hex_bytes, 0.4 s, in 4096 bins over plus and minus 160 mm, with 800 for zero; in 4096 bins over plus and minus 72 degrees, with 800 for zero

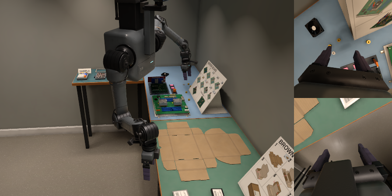R 0 801 870, 0 100 0, -21 0 -98, 94. L 342 792 1996, 17 99 2, -53 11 -84, 71. Base. Camera 897, -1 45 90, 100 1 0

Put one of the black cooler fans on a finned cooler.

80080080080080080000088B42CA628748DA55E326800800800
